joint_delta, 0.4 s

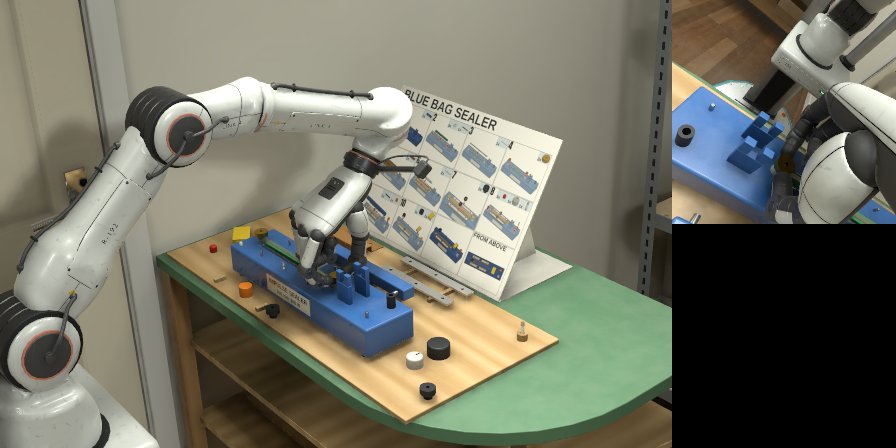R joints -1 40 69 -54 140 127, 582 -10 77, -2 0 -100, -100 0 2, 7, tips 23 46 154, 26 86 157, 9 63 99, -14 59 88, -30 57 79. Torso joints 457. Base. Camera -321 -1293 960, 52 73 -44, 80 -60 -5

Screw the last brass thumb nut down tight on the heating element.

R501500499499501499507t497495500i504505500m500500500r500500499l500500500 B500500500
